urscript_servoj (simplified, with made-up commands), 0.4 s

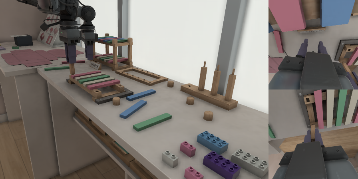R joints -5 -6 -69 80 48 -81 22, 184 110 102, 0 0 -100, 0 -100 0, 15. L joints -12 2 4 90 -17 -78 -2, 342 269 66, 0 0 -100, -26 -97 0, 38. Torso joints 696. Base. Camera -133 -715 308, 58 73 -36, 79 -61 2
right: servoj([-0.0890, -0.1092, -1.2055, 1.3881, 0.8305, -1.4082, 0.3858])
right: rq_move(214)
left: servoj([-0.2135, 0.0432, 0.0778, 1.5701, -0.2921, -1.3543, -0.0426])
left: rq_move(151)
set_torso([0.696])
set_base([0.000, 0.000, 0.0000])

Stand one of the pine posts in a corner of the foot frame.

right: servoj([-0.1061, -0.1249, -1.1749, 1.3516, 0.8021, -1.3686, 0.3862])
right: rq_move(254)
left: servoj([-0.2138, 0.0432, 0.0789, 1.5710, -0.2927, -1.3549, -0.0431])
set_base([0.000, 0.000, 0.0001])
